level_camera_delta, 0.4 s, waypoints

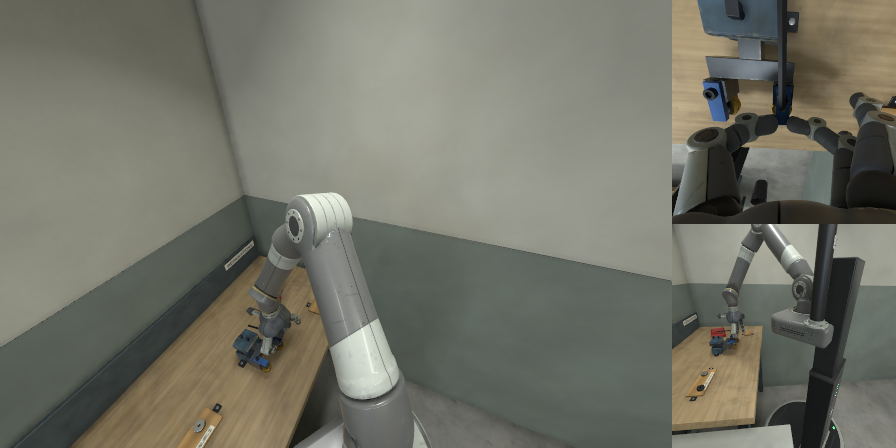R -215 836 456, 0 100 0, 35 0 94, 10, tips 0 -20 158, 30 94 177, 0 14 161, -30 94 176. Base. Camera 936, 0 56 83, 100 0 0

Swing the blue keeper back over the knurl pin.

R500500498500502500490t500505497i500501499m500492496r500500500 B500500500
